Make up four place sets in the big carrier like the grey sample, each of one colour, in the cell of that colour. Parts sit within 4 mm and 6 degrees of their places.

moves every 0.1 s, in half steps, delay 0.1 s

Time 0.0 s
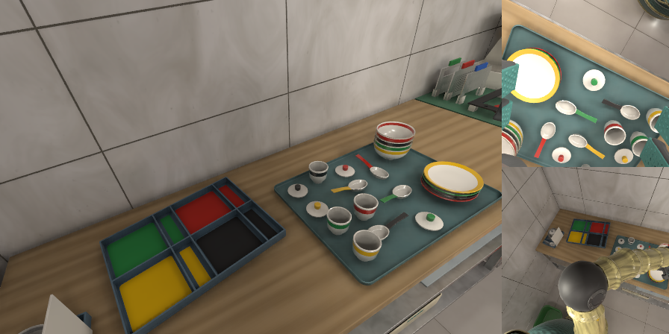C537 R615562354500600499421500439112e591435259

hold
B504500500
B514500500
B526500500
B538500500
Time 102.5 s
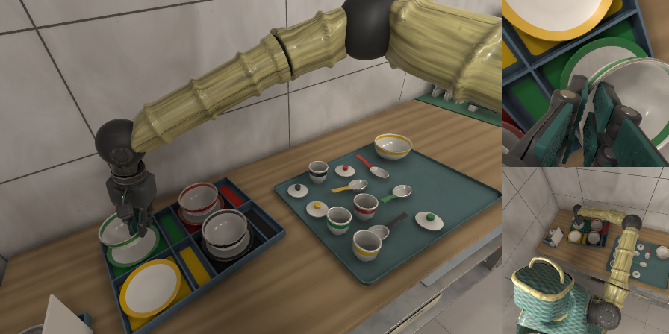C537 R423612351478597503403478513009e549522372

R498528505
R498530504499500502500
R499524502
R501518498
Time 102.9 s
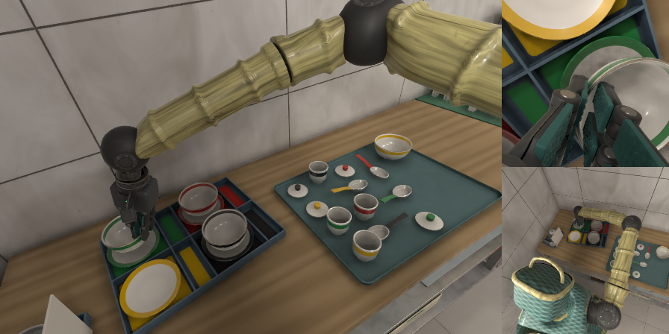C537 R423617352477597503404477513009e549525373

R501510498
R500504500
R500502500500500500513
hold
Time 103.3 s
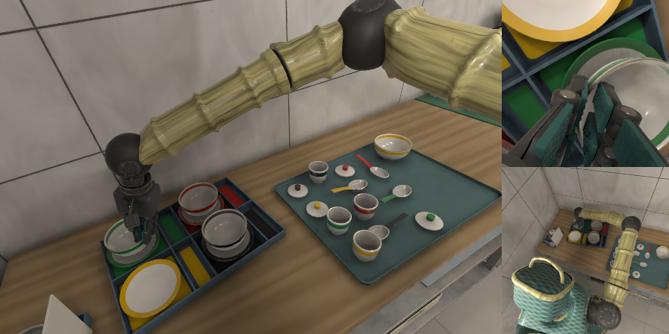C537 R423620352477597503404477513009e548527373

hold
hold
hold
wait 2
R508480501
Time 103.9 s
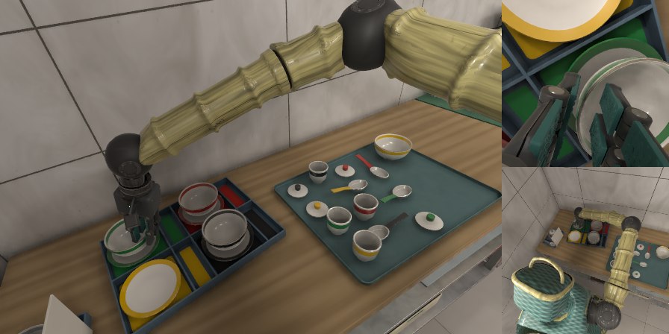C537 R423620352477597503404477513022e548527373

R522464505502502501500
R554460517502510501500
R580468527500518500500
R595474538498522499500
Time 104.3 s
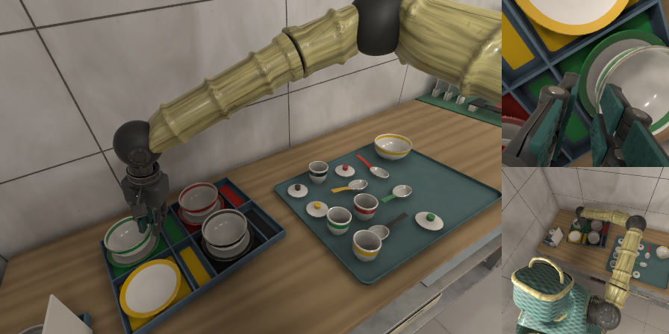C537 R431613355477597505405476518022e554522375

R598480540498524499500
R601486539500526500500
R601488539501526498500e592480524
R603490540499528497500
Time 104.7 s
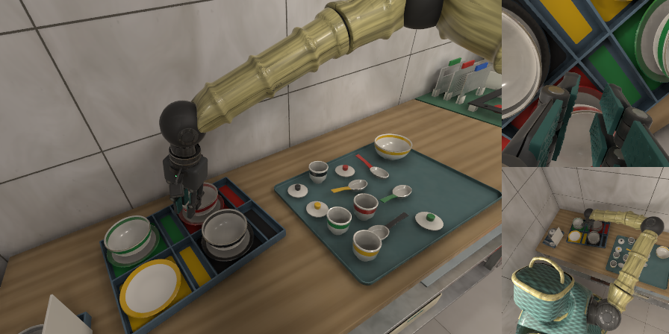C537 R453609363477597509410475535022e574514381

R602492541498530499506
R603494540498532499500
R603494540499534497500
R603496540501534498500
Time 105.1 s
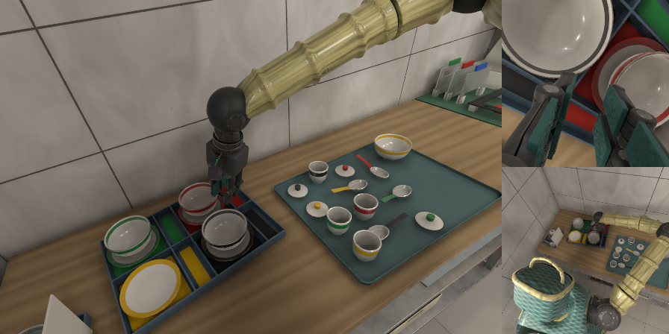C537 R476607371480597513420476555028e596511385

R601496539501536498500e592496504
R601498539499538497500
R603500540498538499500
R601500539501538498500
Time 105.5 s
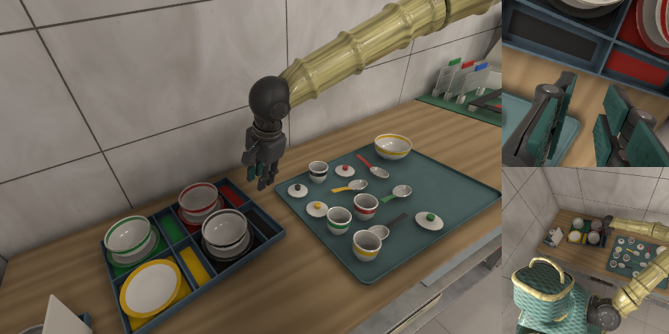C537 R498607380484597518439476575028e617509385

R599498538501538498500
R597500537501538498500e588512489
R599502538499538497500
R601502539498538499500
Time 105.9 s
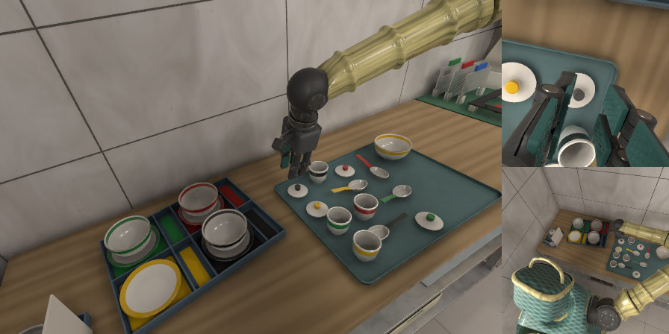C537 R520607388490597522463476589028e637511383

R600502541500538500500
R603504540501536498500
R603504540501536498500
R603506540501534498500e585534472
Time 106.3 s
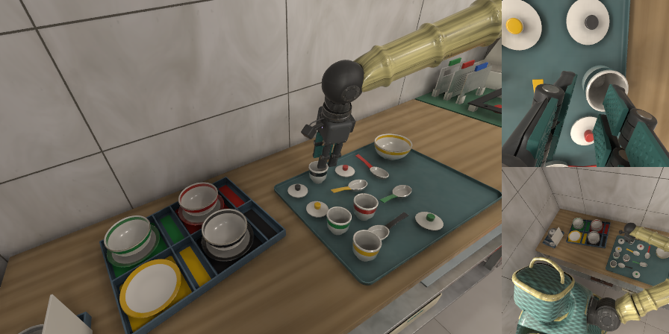C537 R543607397496597524489476596028e658515378

R603508540499532497500e588542469
R603508540499530497500
R604510538501530498500
R602512537501528498500
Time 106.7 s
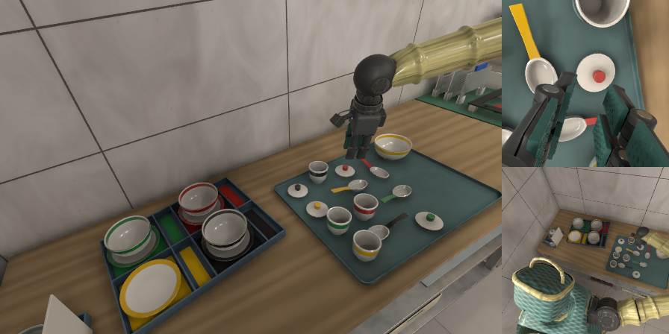C537 R566609405502597523512477596028e677523371

R601514539501526498500
R601518539501526498500
R596520536501524498500
R577520528501518498500
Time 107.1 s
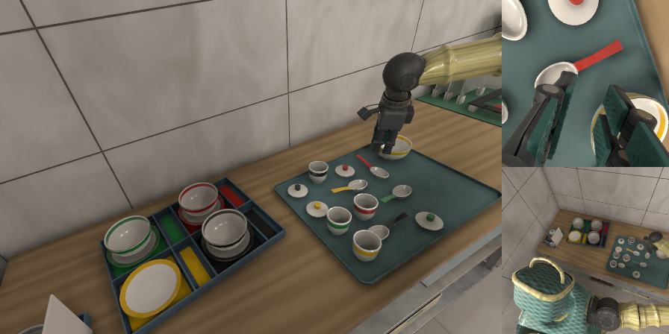C537 R588612414506597523531476592028e694533361

R555518520501512498500
R527512512
R507504503501502498500
hold
